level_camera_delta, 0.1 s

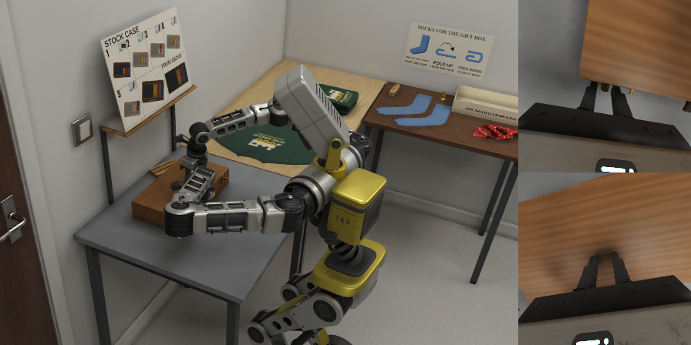R -188 1108 1617, -19 98 8, 42 0 91, 26. L -163 1161 1436, -20 97 9, 41 0 91, 26. Base. Camera 1199, 3 55 84, 100 -6 0

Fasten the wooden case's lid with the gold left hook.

R500512500500500499500 L499501501500500500500 B500500500
